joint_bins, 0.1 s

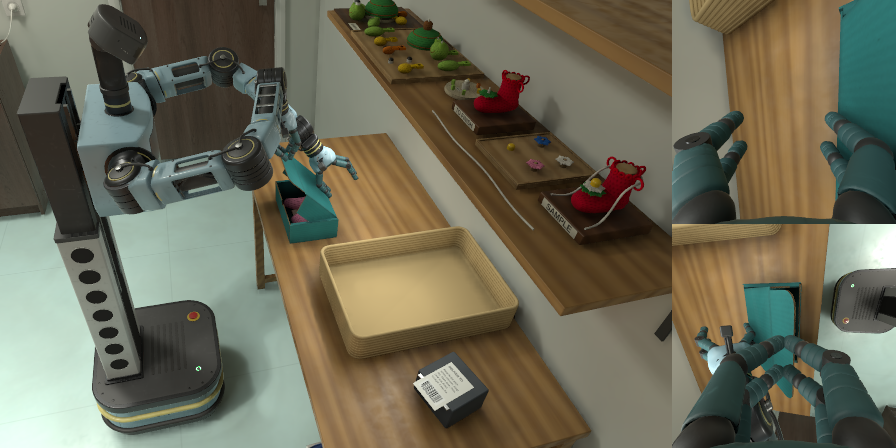R joints 108 21 -86 94 -83 96 74, 472 -27 275, 18 0 -98, -98 1 -18, 0, tips 19 -6 131, 19 7 131, -19 5 131, -19 -7 131. L joints 103 14 -122 76 -102 35 -112, 657 12 116, 58 -26 -77, -79 4 -61, 84, tips 19 50 131, 19 -50 131, -19 -51 131, -19 51 131. Torso joints 648. Base. Camera 211 -1249 1070, 25 72 -64, 96 -28 7

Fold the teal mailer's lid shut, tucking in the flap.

126 129 126 132 125 125 131 0 128 128 128 128 128 128 128 128 128 128 128 128 128 128 128 128 128 128 128 197 128 128 128 128 128 128 128 128 128 128 128 128 128 128 128 128
